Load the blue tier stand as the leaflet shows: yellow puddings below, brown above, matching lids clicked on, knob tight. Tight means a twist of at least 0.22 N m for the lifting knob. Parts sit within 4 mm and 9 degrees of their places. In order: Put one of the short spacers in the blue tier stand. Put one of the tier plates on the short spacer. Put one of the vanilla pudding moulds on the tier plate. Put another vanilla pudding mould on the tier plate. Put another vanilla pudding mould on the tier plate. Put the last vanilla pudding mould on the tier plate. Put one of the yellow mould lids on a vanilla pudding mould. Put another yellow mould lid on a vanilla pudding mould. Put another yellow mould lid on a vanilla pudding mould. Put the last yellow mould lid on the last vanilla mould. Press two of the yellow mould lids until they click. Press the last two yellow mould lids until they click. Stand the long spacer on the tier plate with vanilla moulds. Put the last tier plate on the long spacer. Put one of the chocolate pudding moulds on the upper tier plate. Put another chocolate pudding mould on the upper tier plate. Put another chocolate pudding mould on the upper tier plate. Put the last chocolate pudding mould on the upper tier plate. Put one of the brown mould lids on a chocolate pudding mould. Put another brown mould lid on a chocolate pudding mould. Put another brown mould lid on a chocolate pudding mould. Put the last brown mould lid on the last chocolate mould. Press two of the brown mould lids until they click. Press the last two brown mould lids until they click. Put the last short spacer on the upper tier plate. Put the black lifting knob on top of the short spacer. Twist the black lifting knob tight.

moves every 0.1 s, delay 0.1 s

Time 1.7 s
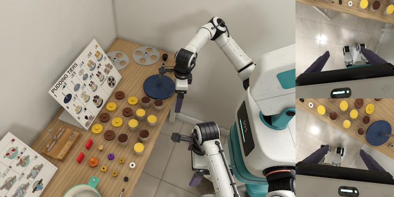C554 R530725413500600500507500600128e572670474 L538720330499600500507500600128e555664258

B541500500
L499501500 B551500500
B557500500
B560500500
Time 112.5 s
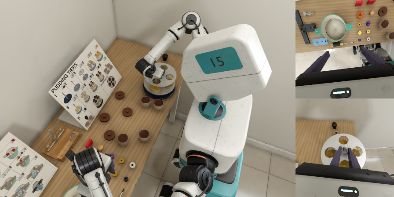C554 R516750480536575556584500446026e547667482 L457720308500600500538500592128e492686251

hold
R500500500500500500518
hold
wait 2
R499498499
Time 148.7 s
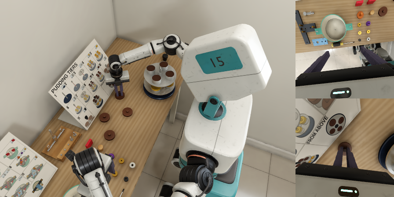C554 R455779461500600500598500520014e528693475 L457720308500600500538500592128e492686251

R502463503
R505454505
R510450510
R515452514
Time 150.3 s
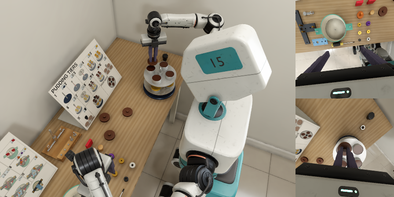C554 R510736491499600500598501520014e587683498 L457720308500600500538500592128e492686251

R530510503
R514513502
R505509501
R501504500
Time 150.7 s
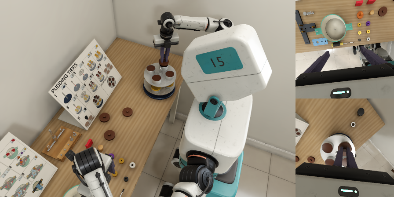C554 R521741492500600500598500520014e594689499 L457720308500600500538500592128e492686251

hold
hold
R500503500
R500507499
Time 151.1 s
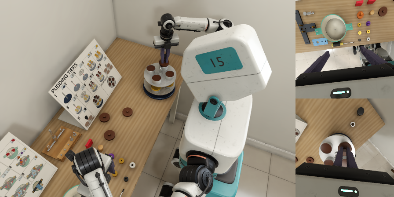C554 R521741492500600500598500520014e594689499 L457720308500600500538500592128e492686251

R500508499
R499506500
R500503500
R500501500
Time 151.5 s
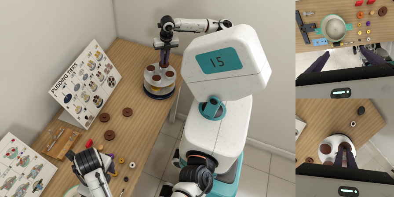C554 R521744492500600500598500520014e595690499 L457720308500600500538500592128e492686251

hold
hold
R500500500500500500519
hold
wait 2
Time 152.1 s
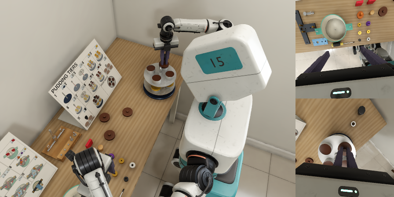C554 R521744492500600500598500520026e595690499 L457720308500600500538500592128e492686251

hold
hold
R500495500
R499485499
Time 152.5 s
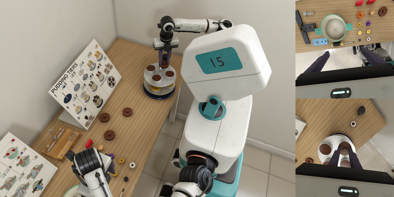C554 R521743492500600500598500520033e595690499 L457720308500600500538500592128e492686251

R493476493
R486472483
R478477474e475476496
R472490468
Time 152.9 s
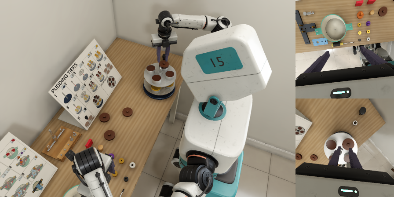C554 R515733485500600500598500520033e587682498 L457720308500600500538500592128e492686251

R469502465500500500503
R469510464
R469514464
R470517464e465490490
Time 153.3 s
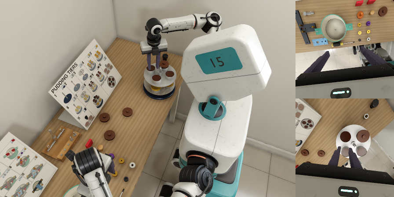C554 R501736469501600500598499520033e571676495 L457720308500600500538500592128e492686251

R470518465
R470518465
R470519465
R470520466
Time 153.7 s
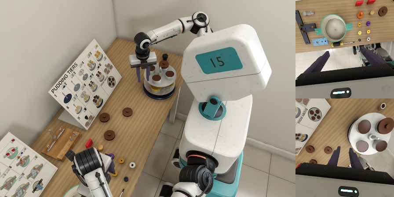C554 R488744454501600500598499520036e554674489 L457720308500600500538500592128e492686251

R471522467e464501481
R472524468
R473528470
R476533473
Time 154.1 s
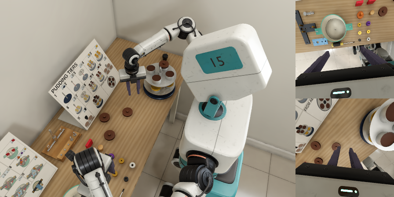C554 R477753441501600500598499520036e541675482 L457720308500600500538500592128e492686251

R480536478
R485537484
R491533491
R496525497
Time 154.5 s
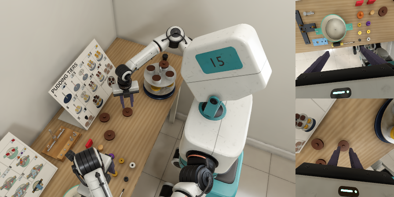C554 R469771431501600500598499520036e528684473 L457720308500600500538500592128e492686251

R499514499
R500505500
hold
hold
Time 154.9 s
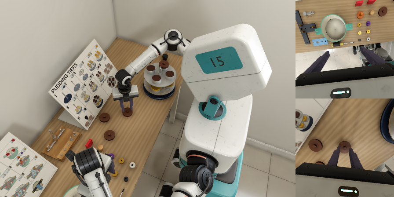C554 R469774431500600500598500520036e527686473 L457720308500600500538500592128e492686251

R500500500
R500503500
R500509500
R500512500
R500511499e497502497
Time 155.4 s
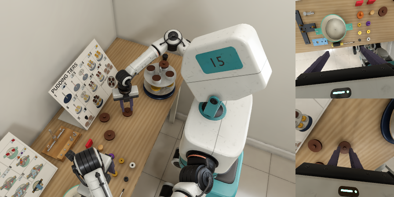C554 R469777431500600500598500520036e527688473 L457720308500600500538500592128e493686251

R500507500
R499503500
R500501500
hold
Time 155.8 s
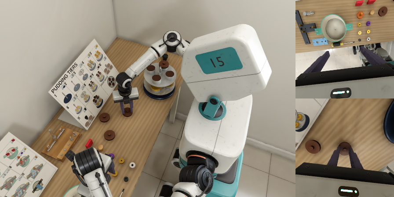C554 R469779431500600500598500520036e527688473 L457720308500600500538500592128e492686251

R500500500500500500464
hold
R500500500
hold
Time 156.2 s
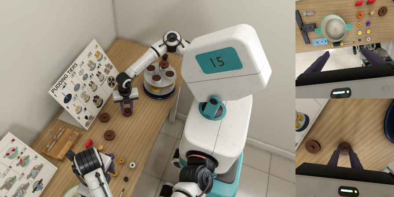C554 R469780431500600500598500520023e527688473 L457720308500600500538500592128e492686251

hold
hold
R501494501
R502484502
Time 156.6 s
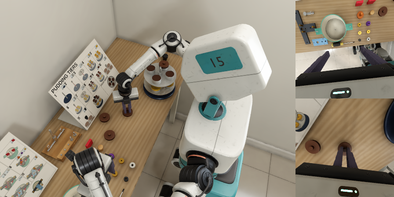C554 R469779431500600500598500520014e527687473 L457720308500600500538500592128e492686251

R506472505
R513463511
R519460516
R524461520
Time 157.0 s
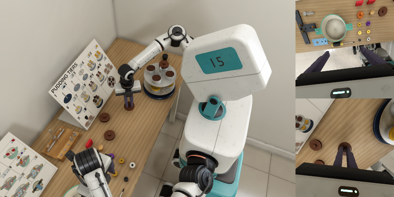C554 R474764436499600500598501520014e535680478 L457720308500600500538500592128e492686251

R528464523
R531466525e536485519
R532469526e538487518
R533471528e539492517
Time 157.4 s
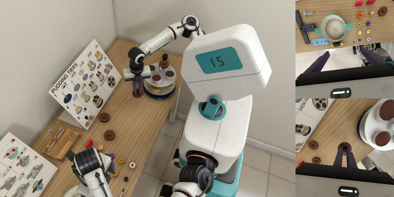C554 R487748447499600500598501521014e551674487 L457720308500600500538500592128e492686251

R534473529
R535475529
R535481529
R534492528
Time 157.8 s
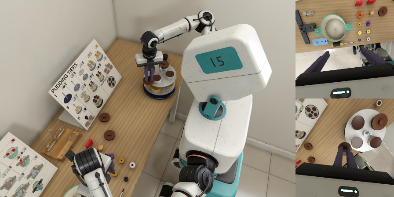C554 R502737459499600500598501521014e570675494 L457720308500600500538500592128e493686251

R527503522
R515511512
R505512505
hold
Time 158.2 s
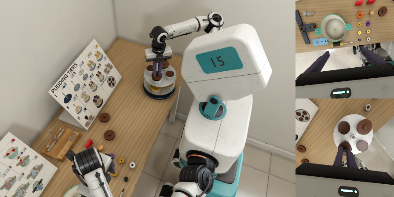C554 R510740465500600500598500520014e578679497 L457720308500600500538500592128e493686251

R500502500
hold
R500500500
R500502501
R499506501
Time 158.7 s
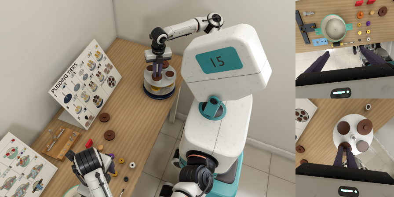C554 R510741466500600500598500520014e578680497 L457720308500600500538500592128e492686251

R499508500
R499507500e500498499
R500505500
hold
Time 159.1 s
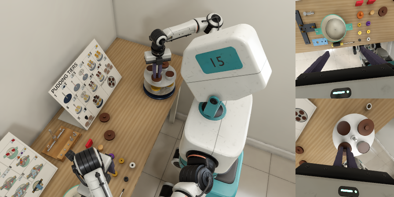C554 R510744466500600500598500520014e578679497 L457720308500600500538500592128e492686251

hold
hold
R500500500500500500519
hold
hold
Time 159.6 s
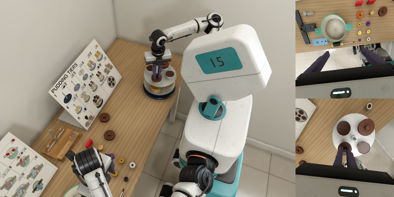C554 R510744466500600500598500520014e578680497 L457720308500600500538500592128e492686251

hold
hold
hold
R498494499
R496485497500499500500
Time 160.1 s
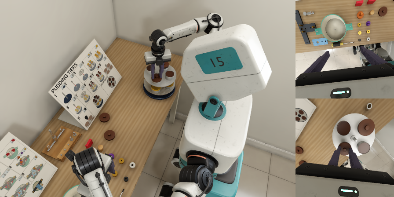C554 R510744466500600500598500520033e578679497 L457720308500600500538500592128e492686251

R487481492500498500500
R473486484500498500500
R462496478500497500500
R458507475500495500500
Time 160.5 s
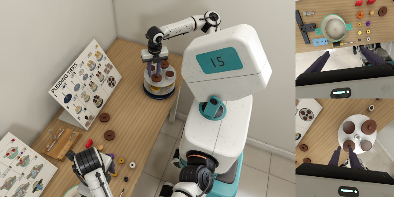C554 R501738461500600500597500523033e566674493 L457720308500600500538500592128e492686251

R459516475500494500503e456495482
R459520475500494501500
R459522476500495501500
R460523477500496501500
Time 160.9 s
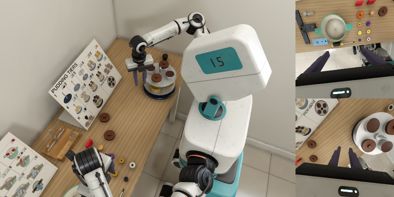C554 R485743451501600500595499531033e550673487 L457720308500600500538500592128e492686251

R460523477500496501500
R460523476500496502500
R460523476500496502500
R460523477500495501500
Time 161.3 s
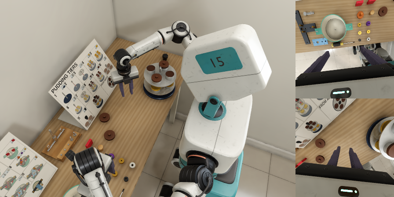C554 R465755439501600500593499537036e529680472 L457720308500600500538500592128e492686251

R460523477500494501500
R460524477500495501500
R462525479500497501500
R465525481
